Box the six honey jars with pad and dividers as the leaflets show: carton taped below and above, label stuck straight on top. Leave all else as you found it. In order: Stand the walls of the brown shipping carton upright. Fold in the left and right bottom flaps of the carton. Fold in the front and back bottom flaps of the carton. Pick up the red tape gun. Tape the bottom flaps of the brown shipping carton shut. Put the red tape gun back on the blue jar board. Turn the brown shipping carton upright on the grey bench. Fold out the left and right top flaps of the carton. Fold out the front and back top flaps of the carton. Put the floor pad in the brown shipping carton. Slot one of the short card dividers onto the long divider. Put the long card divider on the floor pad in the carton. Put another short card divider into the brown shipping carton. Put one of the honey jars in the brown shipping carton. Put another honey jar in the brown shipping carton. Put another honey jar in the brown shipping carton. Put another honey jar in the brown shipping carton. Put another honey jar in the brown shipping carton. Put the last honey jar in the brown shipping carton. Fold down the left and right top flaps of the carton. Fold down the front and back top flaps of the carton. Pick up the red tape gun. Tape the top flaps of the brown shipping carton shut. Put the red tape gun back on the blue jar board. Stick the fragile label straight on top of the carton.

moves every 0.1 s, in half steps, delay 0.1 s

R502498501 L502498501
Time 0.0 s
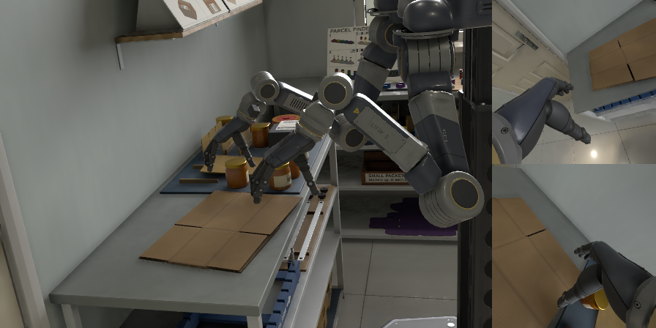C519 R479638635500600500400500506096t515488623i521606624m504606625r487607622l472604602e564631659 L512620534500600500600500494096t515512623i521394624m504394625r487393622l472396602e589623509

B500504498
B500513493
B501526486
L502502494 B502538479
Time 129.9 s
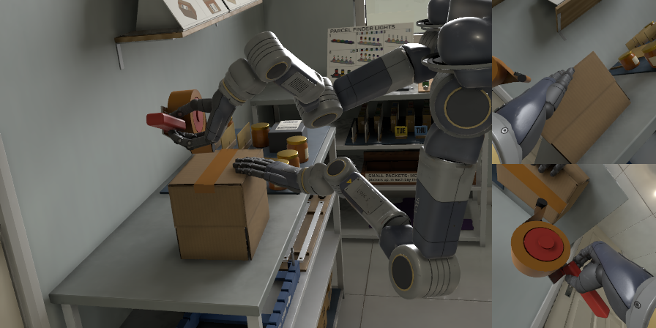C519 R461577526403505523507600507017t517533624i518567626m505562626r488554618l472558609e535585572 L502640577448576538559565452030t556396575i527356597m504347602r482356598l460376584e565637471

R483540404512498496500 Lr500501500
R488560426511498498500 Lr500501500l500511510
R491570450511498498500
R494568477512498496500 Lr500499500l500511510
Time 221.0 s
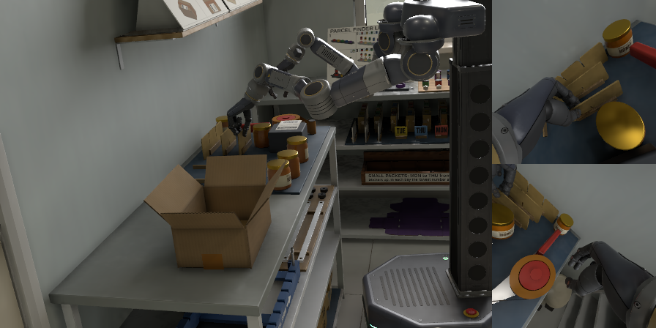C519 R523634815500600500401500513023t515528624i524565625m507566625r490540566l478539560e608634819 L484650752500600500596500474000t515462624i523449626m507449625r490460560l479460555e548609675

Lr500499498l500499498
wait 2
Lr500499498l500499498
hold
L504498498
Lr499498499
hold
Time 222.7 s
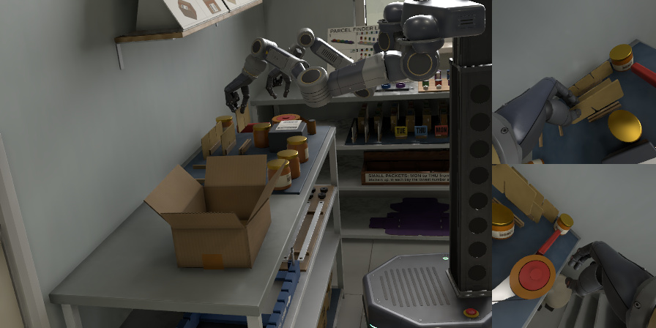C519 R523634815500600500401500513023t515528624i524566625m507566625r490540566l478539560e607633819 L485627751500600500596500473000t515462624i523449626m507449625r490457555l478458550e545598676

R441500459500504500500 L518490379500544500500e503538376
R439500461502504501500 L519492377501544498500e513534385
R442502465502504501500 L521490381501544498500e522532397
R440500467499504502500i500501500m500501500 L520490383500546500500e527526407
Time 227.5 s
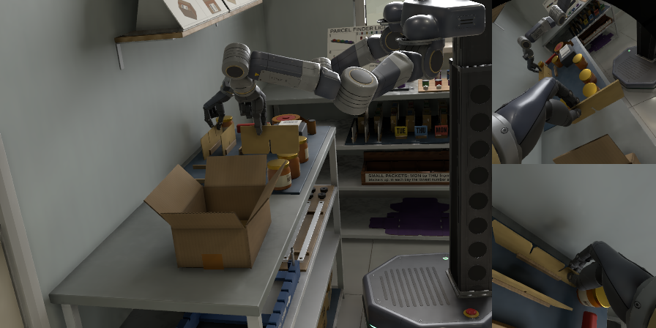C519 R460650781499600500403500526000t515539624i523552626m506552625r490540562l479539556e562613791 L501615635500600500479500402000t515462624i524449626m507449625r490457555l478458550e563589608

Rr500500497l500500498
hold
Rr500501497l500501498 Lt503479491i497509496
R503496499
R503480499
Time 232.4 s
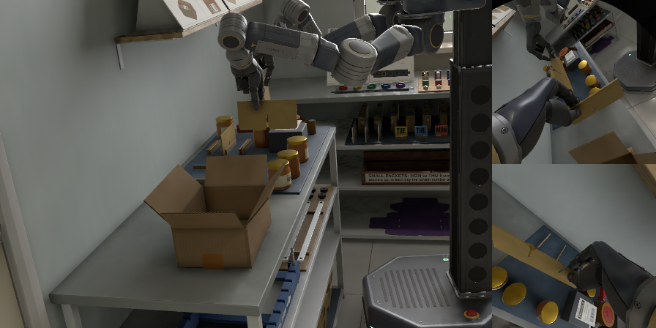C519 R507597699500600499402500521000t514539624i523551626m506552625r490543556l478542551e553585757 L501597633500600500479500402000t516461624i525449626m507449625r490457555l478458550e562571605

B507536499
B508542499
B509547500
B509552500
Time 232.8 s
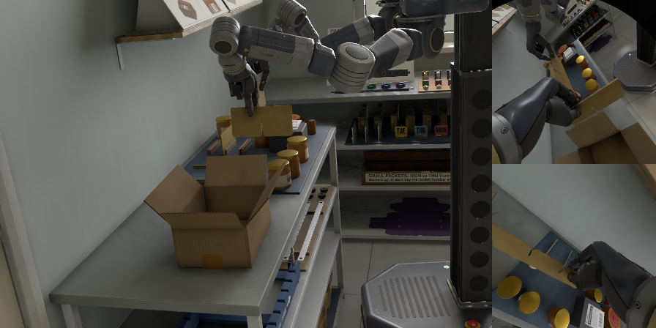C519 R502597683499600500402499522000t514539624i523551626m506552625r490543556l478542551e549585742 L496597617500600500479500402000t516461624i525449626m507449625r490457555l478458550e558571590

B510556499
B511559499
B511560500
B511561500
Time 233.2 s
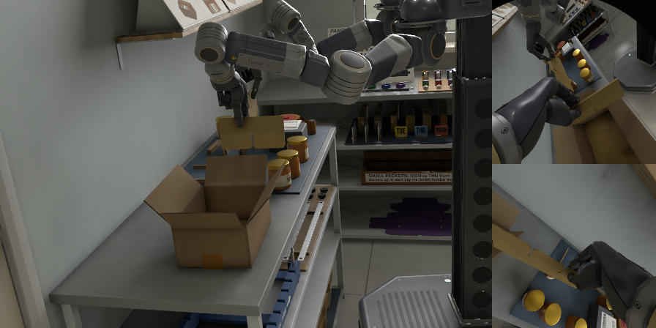C519 R496597659499600500402499522000t514539624i523551626m506552625r490543556l478542551e542585718 L489597593500600500479500402000t516461624i525449626m507449625r490457555l478458550e551571566

B511561499
B511560499
B511559500
Rt500519492m500492496 B511556500
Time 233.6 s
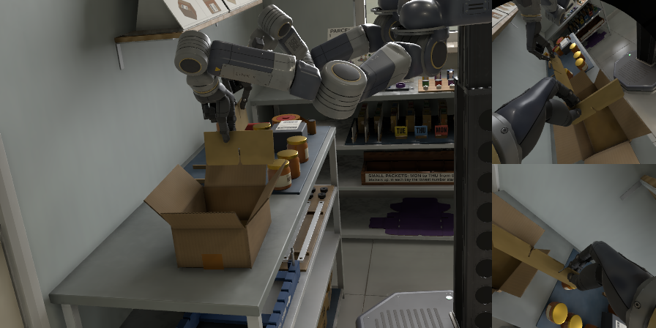C519 R488597633499600500402499522000t514539624i523551626m506552625r490543556l478542551e535585692 L482597567500600500478500402000t516461624i525449626m507449625r490457555l478458550e544571540

B510552499
B508547499
B507542500
B507536500
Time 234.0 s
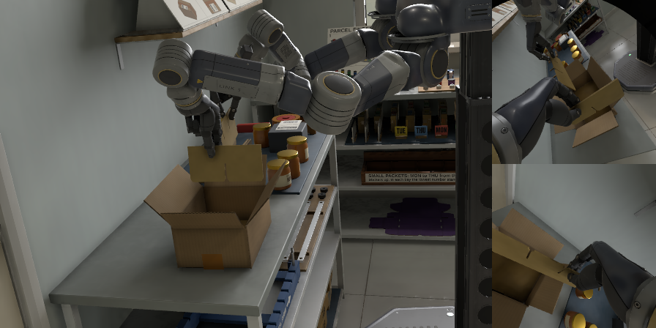C519 R481597610500600500402499522000t514539624i523551626m507552625r490543556l478542551e528586669 L475598544500600500478500402000t516461624i525449626m507449625r490457555l478458550e537571517

Lt503480492m498510495 B506530500
B504522500
B503515500
B501508499
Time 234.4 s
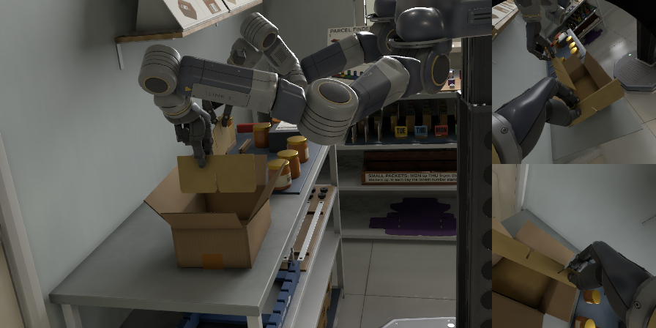C519 R478597596499600500402499522000t514539624i523551626m507552625r490543556l478542551e525586656 L471598530500600500478500402000t516461624i525449626m506449626r490457555l478458550e533571503

Lm500509495
Rt501518493i498490496m498490496
hold
Lm498511494
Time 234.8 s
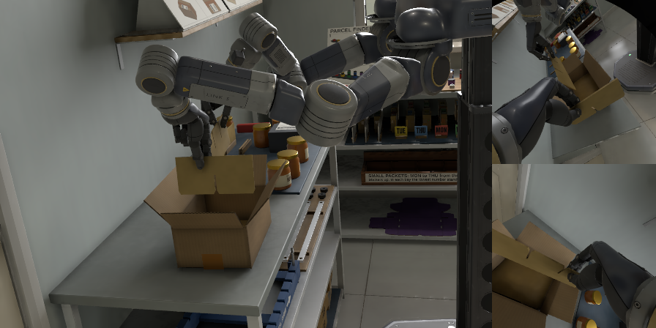C519 R478597595499600500403499522000t514539624i523551626m507552625r490543556l478542551e524586654 L471597529500600500478500402000t516462624i525449626m508449626r490457555l478458550e532571502

hold
hold
hold
hold
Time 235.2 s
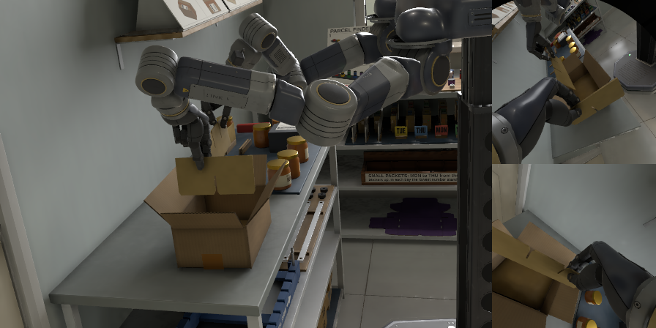C519 R477597595499600500403499522000t514538624i523550625m506552626r490543556l478542551e524585654 L471597529500600500478500402000t517462624i525449626m509449625r490457555l478458550e532571502

R504548498503506507500
R503596492504510515500
R504612491506510516500t502519492i498492496m500491494
R505606493504510515500e521554505
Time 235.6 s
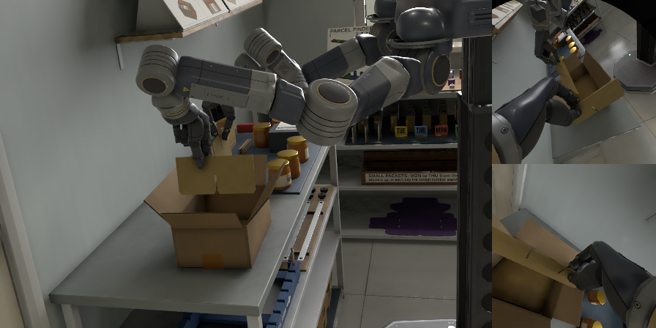C519 R477607594494600502404494526000t514538624i523550625m506552626r490543556l478542551e526592654 L471597529500600500478500402000t517462624i525449626m509449625r490457555l478458550e532571502

R505590496503506509500
R504570501
R503562502499500502500
R502562501m498489494
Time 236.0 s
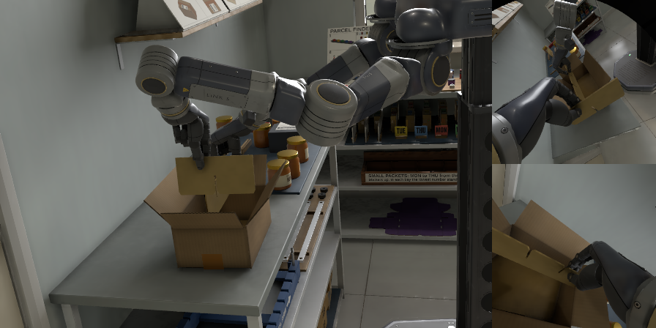C519 R478628593487599506406486530000t514539623i524551625m508552625r490543556l478542551e531602655 L471597529500600500478500402000t517462624i525449626m509449625r490457555l478458550e532571502

R502562501
R503558502e512518503
R502546504
R502534501
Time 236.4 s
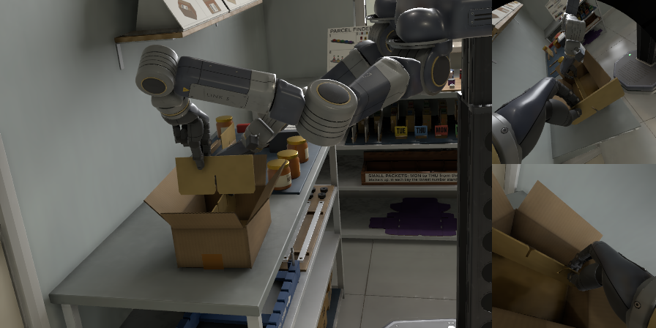C519 R478642593487599505406486530000t514539624i524551625m508552625r490543556l478542551e534608656 L471597529500600500478500402000t517462624i525449626m509449625r490457555l478458550e532571502

R502528501
R502522501 L502502508
R503512502 L491514542506502499500
L479528580508504498500
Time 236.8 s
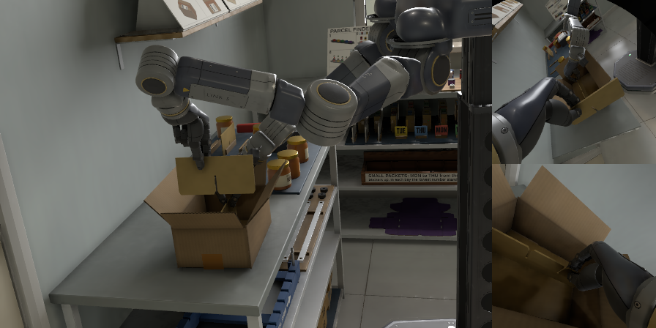C519 R477648593487599505406486530000t514539624i524551625m508552625r490543556l478542551e536611656 L471598529500600500478500402000t517462624i525449626m509449625r490457555l478458550e532571502

L472534597508504498500
L472534597510504500500
Rt502518493m497488494 L478538585510502500500m496512493e475522541
L487546569508502498500e482522534
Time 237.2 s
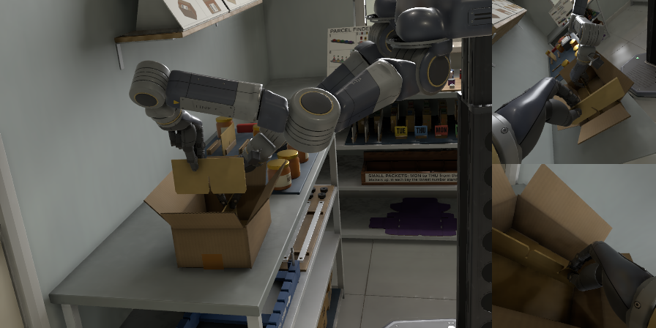C519 R477649593487599505406486530000t514539624i524551625m508552625r490543556l478542551e536611657 L465605549502600507475507403000t517462624i525449626m509449625r490457555l478458550e526577511

L496554548e493528522
L504564529e500534510
R502498501 L507564522
L507556522
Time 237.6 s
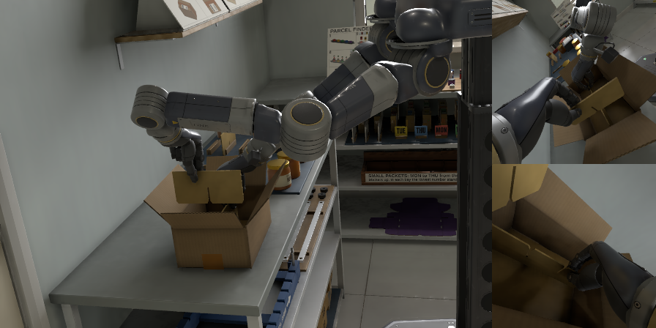C519 R478649593487599505406486530000t515538624i524551625m509551625r490543556l478542551e536611656 L463617560503599511474511404000t517462624i525449626m509450625r490457555l478458550e524583515

L510538528
L510520536
Rt502519492i498493497m496488493 L512508540
L511502537
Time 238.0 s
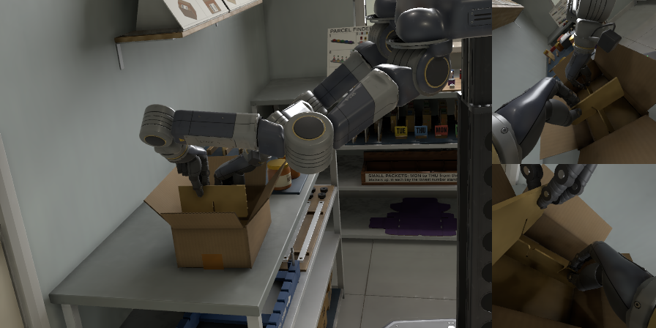C519 R477649593487599505406486530000t515538624i524551625m509551625r490543556l478542551e536611656 L464627566503599511474511404000t517462624i525449626m508450625r490457555l478458550e525589517

L507500522
L504498508
hold
hold
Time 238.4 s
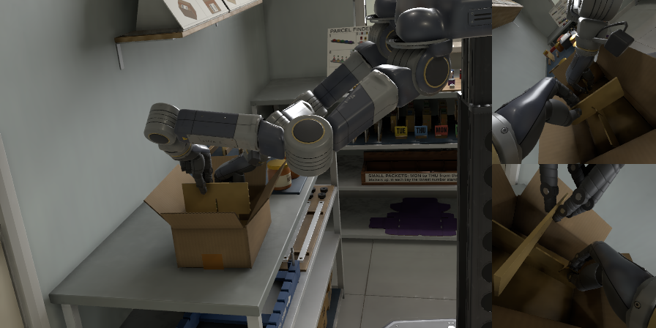C519 R477649593487599505406486530000t515539624i524551625m508551625r490543556l478542551e536611656 L466627571503599511474511404000t517462624i525449626m508450625r490457555l478458550e525591518

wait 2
L502498504
R502498504
L502498504
R501500503
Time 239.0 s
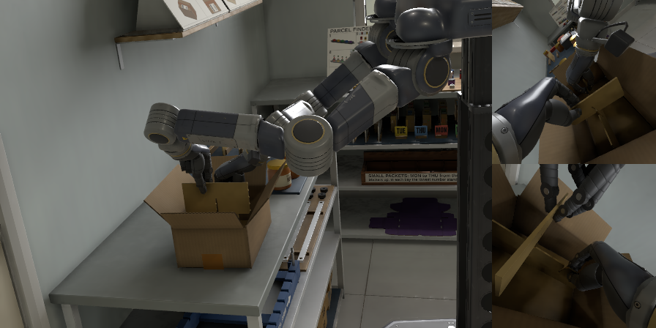C519 R477649593487599505406486530000t515539624i524551625m508551625r490543556l478542551e536611656 L466627571503599511474511404000t517462624i525449626m508450625r490457555l478458550e525591518

hold
hold
L498506503500508500500
L492516504500516500500
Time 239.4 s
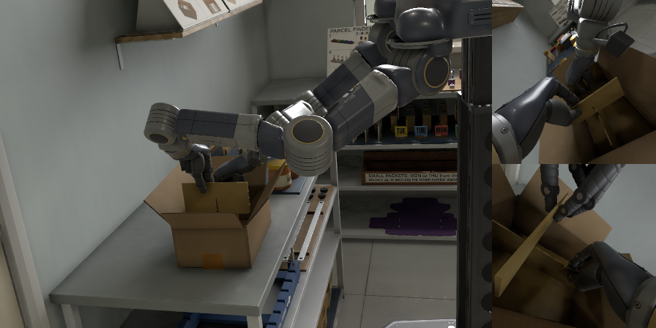C519 R477649593487599505406486530000t515539624i524551625m508551625r490543556l478542551e536611657 L465627571503599511474511404000t517462624i525449626m508450625r490457555l478458550e525591518

L494522505500512500500
L499524504
L503526502
L504526501
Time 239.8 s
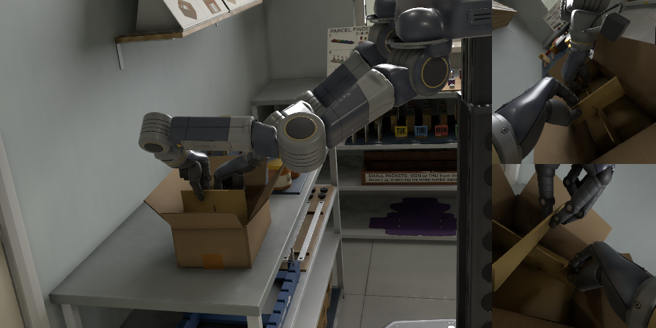C519 R477649593487599505406486530000t515539624i524551625m508551625r490543556l478542551e536611657 L464633572504599511467511406000t517462624i525449626m508450625r490457555l478458550e523591522

Rt503519493 L503524502
L502520501e497500505
L502518501
L502514501
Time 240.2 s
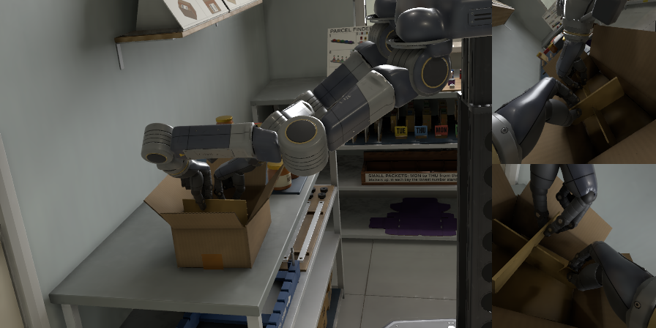C519 R477649593487599505406486530000t516538624i524551625m508551625r490543556l478542551e536611657 L464638572504599511467511406000t517462624i525449626m508450625r490457555l478458550e523592523

L503514502
L503514502
L503520502
L503528499
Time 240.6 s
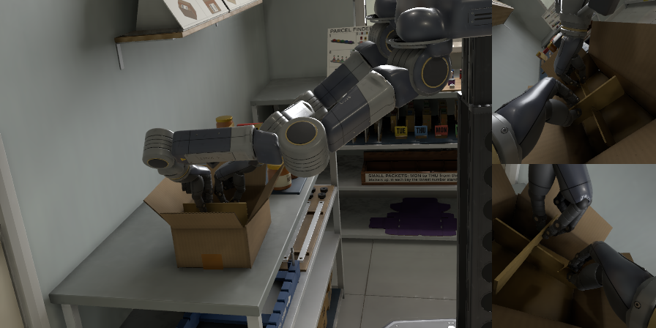C519 R478649593487599505406486530000t516538624i524551625m508551625r490543556l478542551e536611657 L464641572503599511467512406000t517462624i525449626m508450625r490457555l478458550e523593523

L503538499
L503548499t501480492i496511495m497509495
L503550499
L503546499
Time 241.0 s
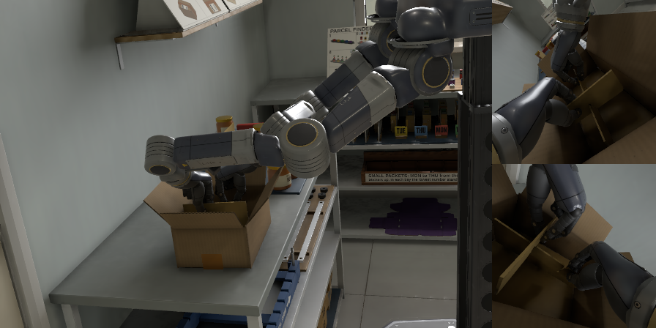C519 R478650593487599505406486530000t516538624i524551625m508550625r490543556l478542551e536611656 L464645572503599511467512406000t517461624i524449626m507450625r490457555l478458550e523595525

L503534499
hold
Rt502521491i498494498m497490494 L506522499
hold
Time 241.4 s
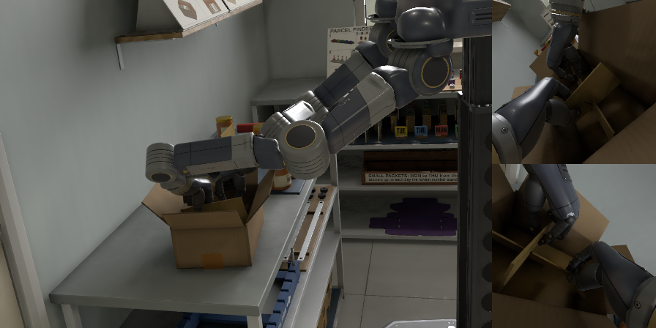C519 R478650593487599505406486530000t515536625i524549625m508550625r490543556l478542551e536612657 L463648572503599511467512406000t517461624i524449625m507450625r490457555l478458550e523596526

hold
Rt504522491i499496498m499492495 L506508499
L506502499
R499490502 L506496499
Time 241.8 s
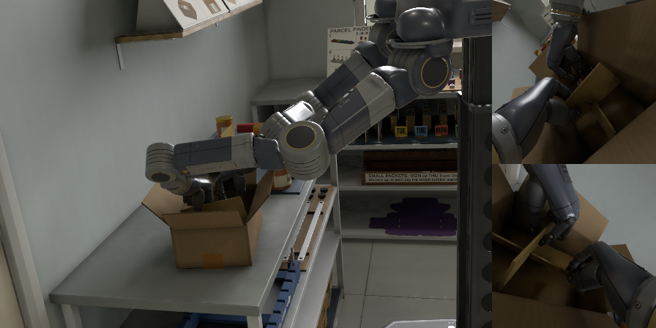C519 R478650593487599505406486530000t515536624i524549625m506550624r490543556l478542551e536612657 L463648572503599511467511406000t517461624i524449625m507450625r490457555l478458550e523596526

R501490503 L507490500
R503492502 L507486500
L504486501
L502488501
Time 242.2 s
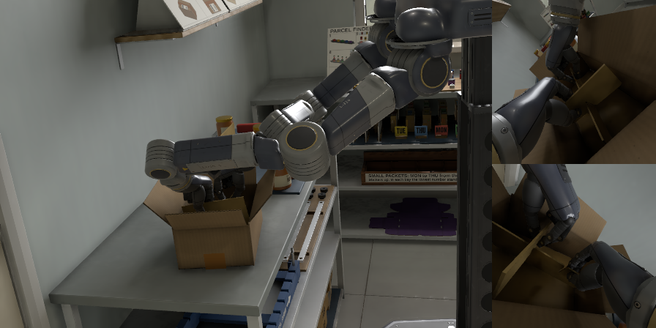C519 R477648593487599505406486530000t515539624i524551625m506551625r490543556l478542551e536611657 L464646572504599511467511406000t517461624i524449626m507450625r490457555l478458550e524596525

hold
hold
Rt502519493i498493498m499490495
R502498501
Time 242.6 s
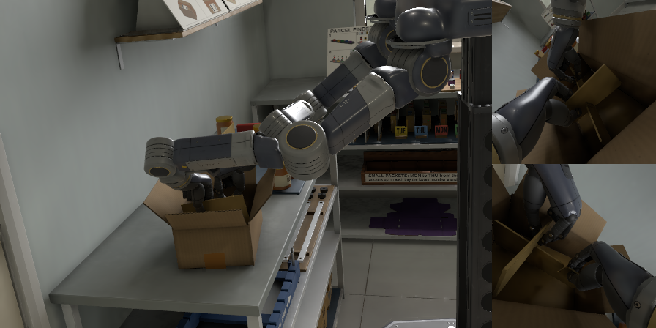C519 R477648593487599505406486530000t516539624i525552625m507551625r490543556l478542551e536611657 L464645572504599511467511406000t517461624i524449626m507450625r490457555l478458550e523596525

hold
Ri497492497m498489494
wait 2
R501498503500494500500 L504498501499498504500
R497498505498488499500 L504496501500494507500
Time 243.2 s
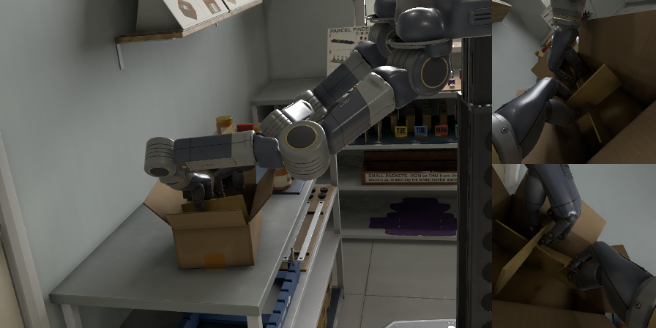C519 R477648593487599505406486530000t516539624i524552626m508551625r490543556l478542551e536611657 L464645572504599511467511406000t517461624i524449626m507450625r490457555l478458550e523596525

R495500507498486499500 L504494501502492508500e516506477
R494500505498486499500 L506494502502492508500
R494498505498486499500 L506496499502492508500
R494498505497486501500 L506496499502492508500
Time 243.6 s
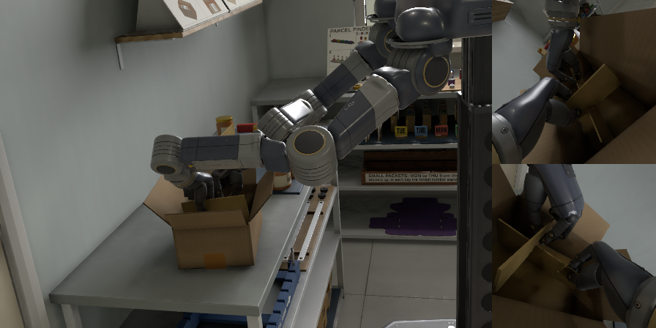C519 R476648594487599503403487521000t516539624i524552626m508551625r490543556l478542551e536611660 L464644572497599511471510405000t517461624i524449626m507450625r490457555l478458550e527598520

R495498504496486499500 L504494501502492508500
R495498507497488498500 L504494501502492508500
R497500505498490499500 L504494501502492508500m498510494
R498502503500494500500 L504494501502492508500
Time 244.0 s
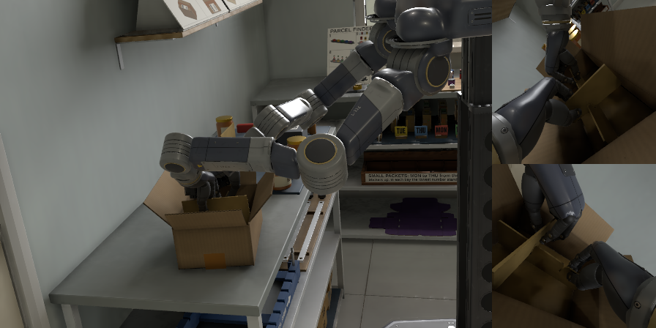C519 R474648594488599499401489511000t516539624i524552626m508551625r490543556l478542551e537612664 L464644571490599512477510403000t517461624i524449626m507450625r490457555l478458550e531601515

Rt501519492i498491496m497489494e497496505
R503502502
hold
hold
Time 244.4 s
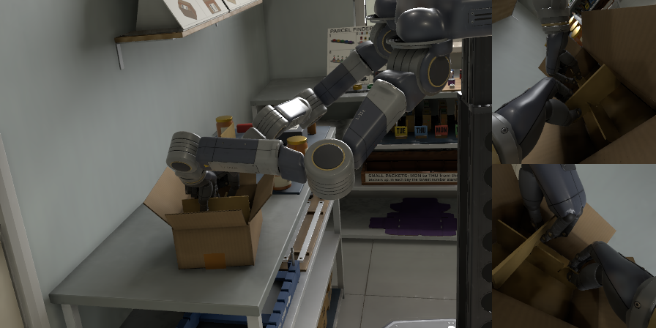C519 R474649595488599499401489508000t516538624i524552626m508551625r490543556l478542551e537612665 L464643571486598513480510402000t517461624i524449626m504450624r490457555l478458550e534602513

hold
R502498501
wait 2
L502506501
L502512501498502499500
L503516502498504499500t500480492i496512495m501510495
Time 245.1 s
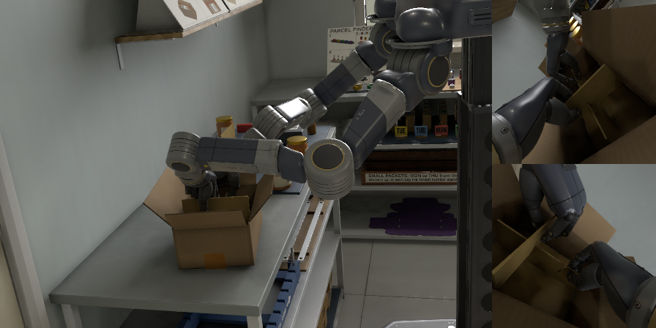C519 R474649595489599499401489508000t516538624i524551626m508551625r490543556l478542551e537612665 L464644571486598513480510403000t517461624i524449626m504450624r490457555l478458550e534603514

L502516501500504500500
L502516501500504500500
L502514501498504499500
L503518502
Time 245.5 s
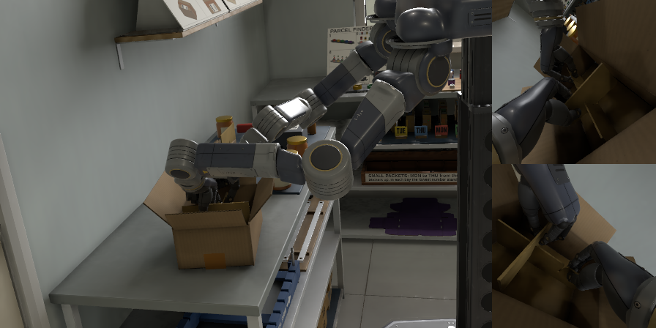C519 R474649595489599499401489508000t516538624i524552626m508551625r490543556l478542551e537612665 L464647571487598513477509403000t516461624i522448626m503451624r490457555l478458550e533603515

L503522502
L503522502
L502522501
L502524501
